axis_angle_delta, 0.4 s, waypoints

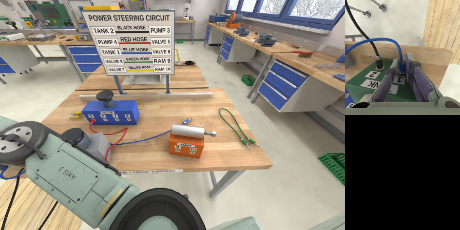R 596 542 56, 1 -22 -98, 21 95 -21, 17. Base. Head -16 44. Camera 234 -23 500, 69 -20 -69, -28 -96 0

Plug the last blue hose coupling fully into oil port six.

position: 0.1 0.0 -0.1; rotation: -0.12 -0.97 0.20 0.2; gripper: 3.3
base: 0.0 0.0 0.0
